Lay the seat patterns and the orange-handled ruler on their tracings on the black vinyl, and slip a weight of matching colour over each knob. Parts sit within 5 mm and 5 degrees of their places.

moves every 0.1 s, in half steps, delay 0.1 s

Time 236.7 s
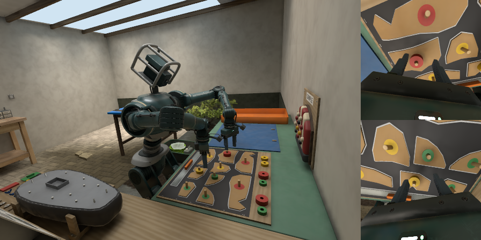C514 R524617468501600499491499400062e489537408 L567618510502600498417500445062e567540585

R574494415500538500500 L535496416494500496500
R575496417500538500500e490502494 L537498415493500495500e503502432
R572498416500538500500e500502500 L537500415493500495500e499504429
R572500416500538500500 L537500415493500495500e495510427
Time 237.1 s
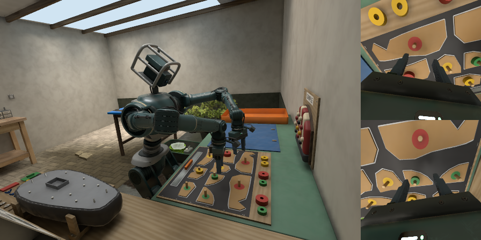C514 R540616449500600500463500407062e484538404 L575617491505600493417500445062e569542570

R574504415498538501500 L536502414494500496500
R573506418498538501500 L536504414492500497500
R573506418499538498500 L535506416491500495500
R573508418499538498500 L536508418493500495500
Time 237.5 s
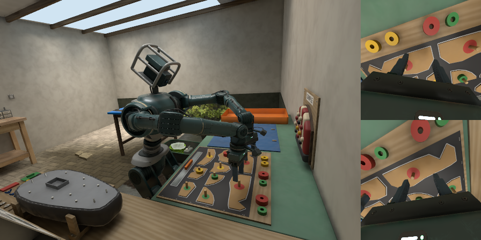C514 R556617430499600500437500422062e488541406 L583618472507599488417499445062e567545553

R569514422499536498500 L533514422495500494500
R561520433499532498500 L531520431496500495500
R541520456497520499500 L522520454496500495500
R522518476497510499500 L511518477496500497500
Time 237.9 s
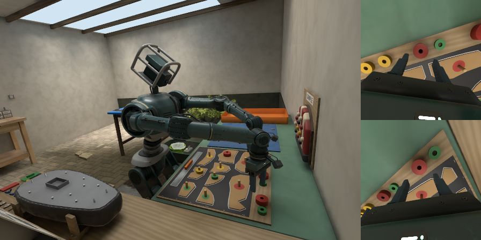C514 R570620414500600500419500441062e496547413 L590621456510598485417500445062e561552536

R509512491 L505512493
R504506498500502500500
L500502500
R501502502
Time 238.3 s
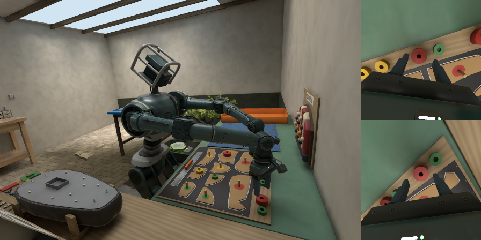C514 R572622412500600500417500444062e499550416 L591623454511598483417500445062e559554533

hold
hold
R500508500499500498500 L504512503499500498500
R499518498 L506526504
R499528498499500498500 L504538503499500498500e497514495
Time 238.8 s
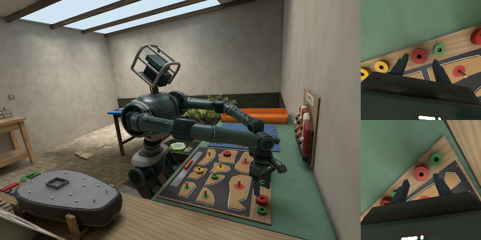C514 R572623412500600500417500444062e499551416 L591624454512598483417500445062e559555533

R499536498 L502542499
R500538500 L502536499
R500534500 L500526500
R503526501 L500512500
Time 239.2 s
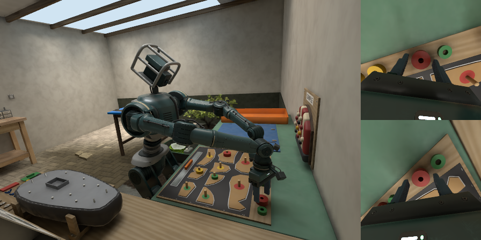C514 R572630412501600499417500444062e499555416 L592633455512598483417501445062e557559532

R500516500
R500508500
hold
hold
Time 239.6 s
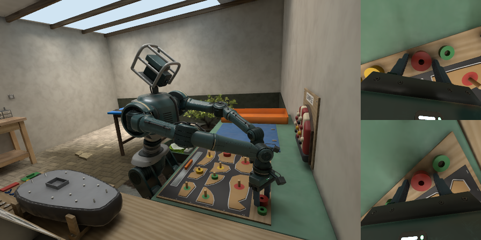C514 R572634412501600499417500444062e500557417 L592634455512598483417501445062e557560531

hold
R500498500500500500473 L500500500500500500473
hold
hold
hold
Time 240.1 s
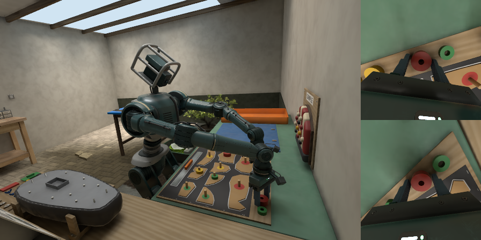C514 R572634412501600499417500443052e500557417 L592634455512598483417501445050e557560531

hold
hold
R500486500 L500484500
R500458500 L500458500
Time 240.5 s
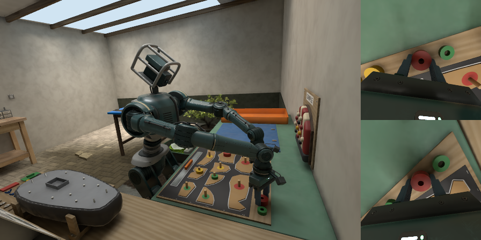C514 R572634412501600499417500444046e500557417 L592634455512598483417501445044e557560531

R499434503 L500434504498498501500
R494428510500498500500 L497426512498496501500
R486442527500494500500e483454484 L492440535500492500500e525448548
R474464548500488500500 L484462568500486500500
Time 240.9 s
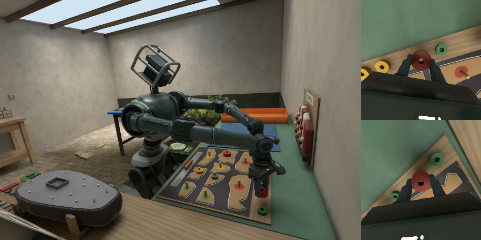C514 R571622413501600499418501443044e498550414 L591622456512598482417500444044e560553535

R463482567501482502500 L477480594500482500500
R459492576501478502500 L475492608500480500500
R458500578503480501500 L473502609500478500500
R460512573503482501500 L474514602501478502500e511486590
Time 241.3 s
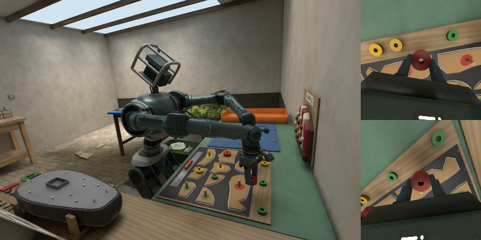C514 R564617426501600499426500433044e493543410 L587617475515598484425500434044e567544556

R469516555501484502500 L480520579501484502500e504490563
R483518533500490500500 L488522548501490502500
R493514517 L494516521
R496508506 L498510505
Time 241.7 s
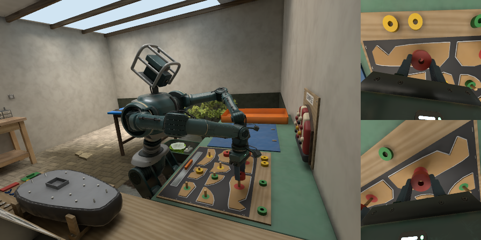C514 R558621438501600500434500425044e492543409 L583621492516598486434500425044e569542571

R500502500
L500500500
hold
hold
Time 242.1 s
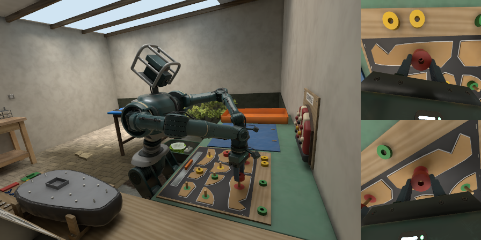C514 R557622439501600500434501425044e492544409 L582623492516598486434500425044e569543571

R500500500500498500500 L499500503
R500502500499498498500 L495502504501500497500
R498504501 L495504504
R498506501e504496503 L498504501
R500508500 L498508501
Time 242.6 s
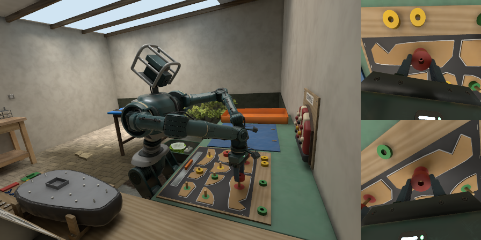C514 R557623439502600500435501424044e492544409 L582623493517598487434501425044e569543571

R500508500 L500510500
R500510500 L500508500
R500510500 L500508500
R500508500 L500508500
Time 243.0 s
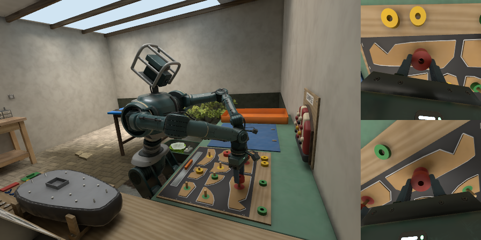C514 R557625439501600500434501424044e493545410 L582625493517598487434501425044e569544571

R500508500 L500508500
R498508501 L500508500
R498508501 L500508500
R500508500 L500508500
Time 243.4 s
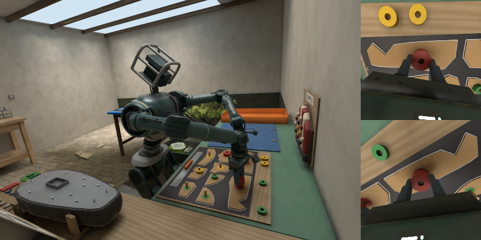C514 R557628439501600500434501425044e493546410 L582628493517598487434501425044e569546570

R500508500 L498508501
R500508500 L498508501
R500508500 L500508500
R500508500 L500508500
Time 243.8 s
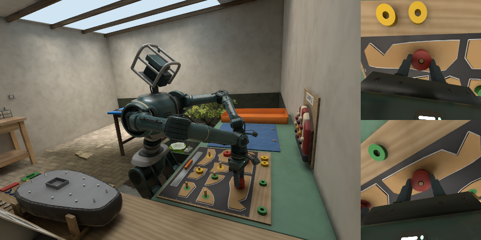C514 R557630439501600500434501425044e493547410 L582630493517598487434501425044e569547570

R500508500 L500508500
R500508500 L500508500
R500510500 L500508500
L498506501
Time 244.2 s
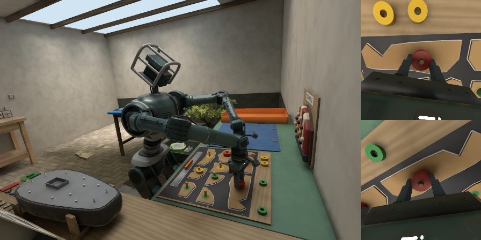C514 R557632439501600500434501425044e494548410 L582632493517598487434501425044e569548570

R498502501
hold
hold
R500502500500498500518 L500500500500500500518
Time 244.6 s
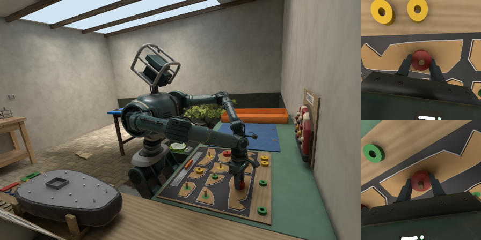C514 R557633439501600500434501424044e494549411 L582633493517598486434501425044e569549569

hold
hold
hold
hold
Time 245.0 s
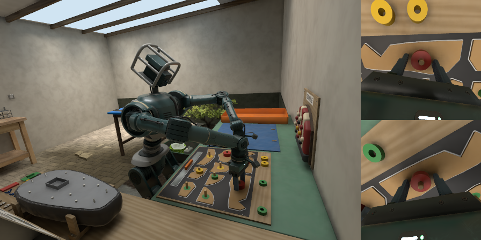C514 R557633439501600500435501424062e494549411 L582633493517598486434501425062e569549569

hold
R500486500 L500488500
R500462500 L500464500
R503442501 L504444500501502502500
R509438500500498500500 L512438501e498466505
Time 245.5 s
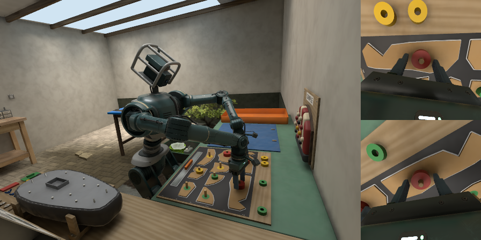C514 R557629439501600500435501424062e493547410 L582629493517598487434501425062e569547570

R527450500498494501500 L529452504504506505500
R550468502498486501500 L554470510509514509500
R570484506500482500500 L575486512511520513500
R580496505501480502500 L585496514512522512500
